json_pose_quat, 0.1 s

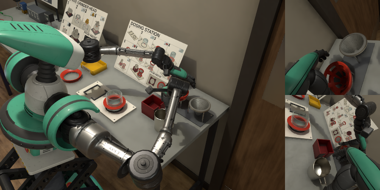R 472 -249 156, -1 1 -100, 54 84 0, 96, tips 15 -10 124, 21 103 125, 4 103 125, -12 104 122, -28 103 103. L 656 -145 100, 1 -1 -100, -86 50 -2, 96, tips 15 29 113, 21 -123 113, 4 -121 116, -13 -120 113, -28 -113 96. Base. Camera -152 -876 957, 48 60 -64, 78 -62 0
{"right": {"position": [0.472, -0.249, 0.156], "rotation": [0.006, -0.283, -0.959, -0.001], "gripper": 0.096, "thumb": [0.015, -0.010, 0.124], "index": [0.021, 0.103, 0.125], "middle": [0.004, 0.103, 0.125], "ring": [-0.012, 0.104, 0.122], "little": [-0.028, 0.103, 0.103]}, "left": {"position": [0.656, -0.145, 0.100], "rotation": [0.003, -0.499, 0.867, -0.009], "gripper": 0.096, "thumb": [0.015, 0.029, 0.113], "index": [0.021, -0.123, 0.113], "middle": [0.004, -0.121, 0.116], "ring": [-0.013, -0.120, 0.113], "little": [-0.028, -0.113, 0.096]}, "base": [0.000, 0.000, 0.000]}

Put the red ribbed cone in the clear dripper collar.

{"right": {"position": [0.472, -0.249, 0.155], "thumb": [0.015, -0.011, 0.124], "index": [0.021, 0.104, 0.125], "little": [-0.029, 0.103, 0.103]}, "left": {"position": [0.657, -0.146, 0.083], "rotation": [0.005, -0.499, 0.867, -0.013], "thumb": [0.015, 0.022, 0.118], "index": [0.021, -0.112, 0.121], "middle": [0.004, -0.115, 0.120], "ring": [-0.013, -0.115, 0.116], "little": [-0.028, -0.110, 0.099]}}
